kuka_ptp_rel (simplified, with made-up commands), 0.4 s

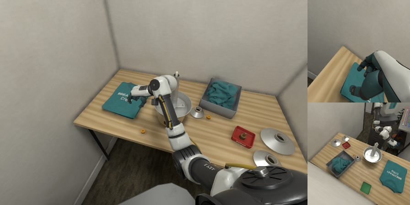R joints 27 6 102 45 -87 -38, 554 -133 237, 19 22 -96, 59 75 29, 25, tips 15 19 125, 15 75 125, 6 44 74, -10 41 66, -22 39 60. Torso joints 447. Base. Head -23 46. Camera 67 -35 751, 64 -27 -72, -39 -92 0

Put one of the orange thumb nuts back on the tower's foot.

PTP_REL {A1 -8.35, A2 -0.94, A3 -1.51, A4 -1.68, A5 7.79, A6 -21.72}
